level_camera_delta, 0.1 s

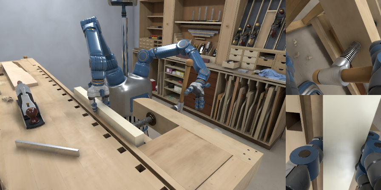R -218 405 797, -6 100 -5, 76 7 64, 37, tips 0 -19 122, 12 41 126, -16 40 126. L 302 428 953, -47 47 -75, -69 -73 -3, 109, tips 0 61 120, 15 -71 117, -15 -71 117. Camera 1360, 1 39 92, 100 -1 0

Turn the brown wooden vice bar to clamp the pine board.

R500494502500500499486t500546459i500446476m503447476 L474467532500501500505t500504498
